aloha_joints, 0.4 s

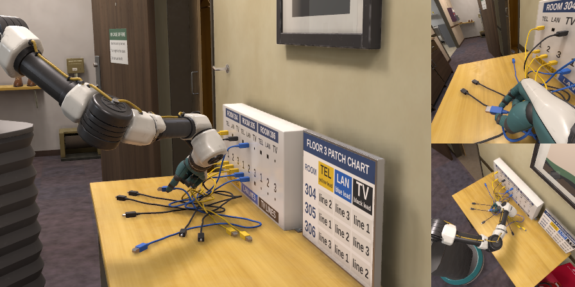R joints -5 58 85 110 -63 -22, 374 -387 66, -18 64 -74, 96 27 -1, 3, tips 15 34 124, 16 59 125, 7 45 63, -10 43 56, -22 41 51. Torso joints 444. Base. Camera -933 -1306 496, 84 50 -19, 51 -86 -2
[-0.081, 1.006, 1.481, 1.925, -1.100, -0.387, 0.03, 0.015, 0.034, 0.124, 0.016, 0.059, 0.125, 0.007, 0.045, 0.063, -0.010, 0.043, 0.056, -0.022, 0.041, 0.051, 0.444, 0.000, 0.000, 0.000]

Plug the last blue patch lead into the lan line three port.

[-0.243, 1.097, 1.609, 1.945, -0.721, -0.154, 0.00, 0.016, 0.047, 0.120, 0.018, 0.046, 0.121, 0.007, 0.045, 0.063, -0.010, 0.043, 0.056, -0.021, 0.041, 0.051, 0.444, 0.000, 0.000, 0.000]
